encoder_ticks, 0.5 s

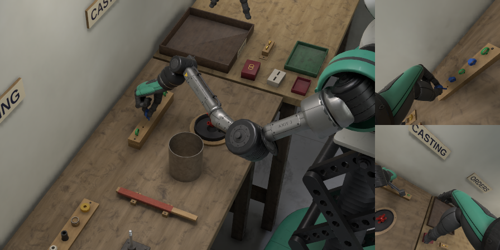R joints 94 35 -75 109 -119 93 -111, 494 -54 1167, 0 0 -100, 100 0 0, 96, tips 15 -12 123, 21 106 124, 4 106 125, -13 107 122, -28 104 102. L joints 49 24 -48 74 14 -75 36, 620 209 895, -5 26 -96, -99 -10 2, 0, tips 15 -42 124, 16 -54 125, 6 -44 68, -10 -41 61, -21 -40 55. Torso joints 336. Camera -174 1348 2227, 35 -61 -71, -86 -51 2
3122,2451,1194,3288,697,3101,787,96,15,-12,123,21,106,124,4,106,125,-13,107,122,-28,104,102,2602,2322,1502,2884,2203,1195,2461,0,15,-42,124,16,-54,125,6,-44,68,-10,-41,61,-21,-40,55,336

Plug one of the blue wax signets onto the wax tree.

3122,2451,1194,3288,697,3101,787,96,15,-12,123,21,106,124,4,106,125,-13,107,122,-28,104,102,2463,2428,1611,3110,2422,1217,2411,0,16,-49,122,17,-47,123,6,-44,66,-10,-42,59,-21,-41,53,336
